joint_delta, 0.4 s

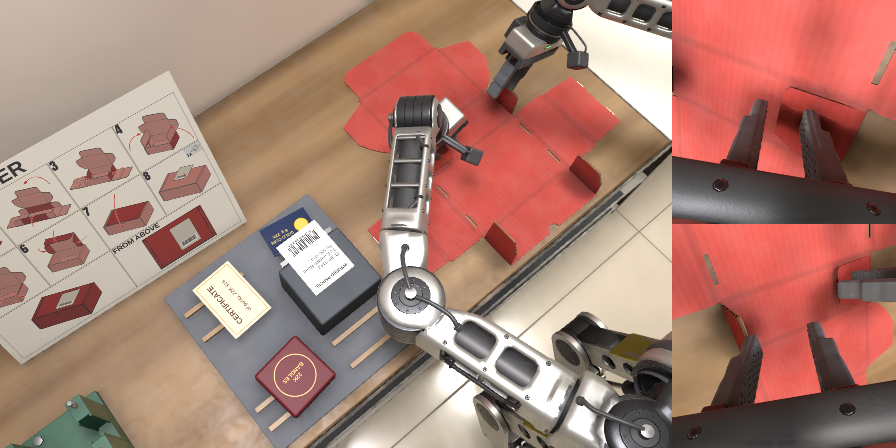R joints 89 26 -82 64 105 -82 34, 562 -90 92, -1 41 -91, -5 91 41, 40. L joints 83 22 -85 67 101 -71 44, 553 39 28, 2 -43 -90, -4 90 -43, 29. Torso joints 383. Camera 201 541 1059, 31 -23 -92, -59 -81 1

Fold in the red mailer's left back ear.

R508500505498503489503500 L536523522518514451509511
